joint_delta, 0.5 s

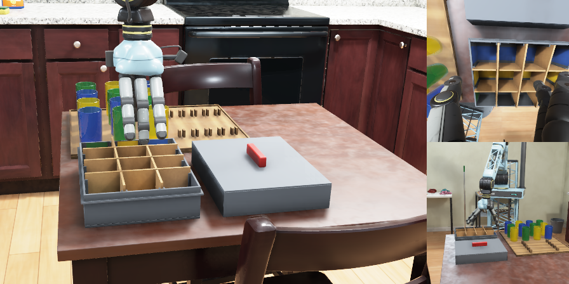R joints -12 43 -14 103 13 35 59, 734 8 889, 2 -4 -100, 38 -93 4, 152, tips 0 -90 177, 30 121 160, 0 89 179, -30 122 160. Torso joints 534. Camera 1056 -1082 1247, -14 93 -33, 99 16 3

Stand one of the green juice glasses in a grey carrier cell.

R495490497502498508504484t500510499i500503497m500488500r500503498
